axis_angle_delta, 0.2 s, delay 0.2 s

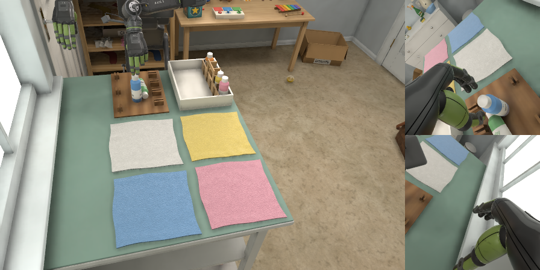R 500 -299 1062, 0 0 -100, 100 0 0, 96, tips 15 -12 123, 21 106 124, 4 106 125, -13 107 122, -28 104 102. L 581 -77 970, 0 0 -100, -100 -6 0, 42, tips 15 -18 124, 23 -75 126, 7 -76 125, -10 -41 66, -21 -39 59. Base. Camera 1691 -54 1682, -69 18 -70, 18 98 7

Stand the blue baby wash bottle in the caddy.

right position: 0.0 0.0 0.0; thumb: 0.0 0.0 0.0
left position: 0.3 0.0 -0.4; rotation: -0.51 -0.86 -0.05 0.2; gripper: 4.2; thumb: 0.0 -0.1 0.0; index: 0.0 0.1 0.0; middle: 0.0 0.0 0.0; ring: 0.0 0.0 0.0; little: 0.0 0.0 -0.1
base: 0.0 0.0 0.0
